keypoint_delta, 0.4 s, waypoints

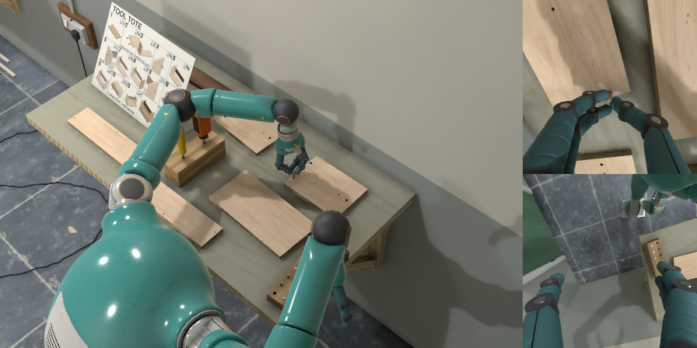R 99 1279 767, 0 100 0, -52 0 85, 126, tips 0 -75 146, 12 74 147, -12 74 147. L 47 1552 1363, 8 100 -1, -90 7 -44, 0, tips 0 9 145, 12 -9 147, -12 -4 145. Base. Camera 1605, -2 76 65, 100 3 0

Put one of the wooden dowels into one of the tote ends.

L503506501491500499499500503t500498499i500504498m500501500 B500500500
